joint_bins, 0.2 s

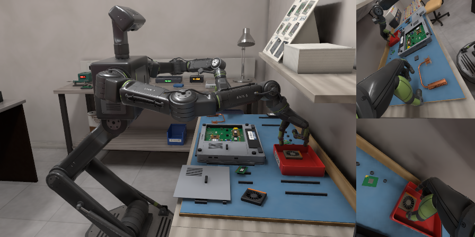R joints 81 23 -69 49 57 -63 26, 717 -210 69, -1 0 -100, 100 1 -1, 44, tips 15 6 125, 15 88 126, 6 44 74, -10 40 66, -22 39 60. L joints 73 68 -69 102 110 -68 -45, 445 261 82, 0 -1 -100, -28 96 -1, 32, tips 16 -15 110, 15 -79 112, 6 -44 74, -9 -40 66, -21 -39 60. Torso joints 321. Base. Camera 475 -1228 485, -16 94 -31, 99 16 -3

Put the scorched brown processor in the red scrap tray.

128 128 128 128 128 128 128 118 128 128 128 128 128 128 128 128 128 128 128 128 128 128 128 130 112 125 139 117 136 146 66 128 127 128 128 130 128 128 128 128 128 128 128 128 128 128 128 128 128 128
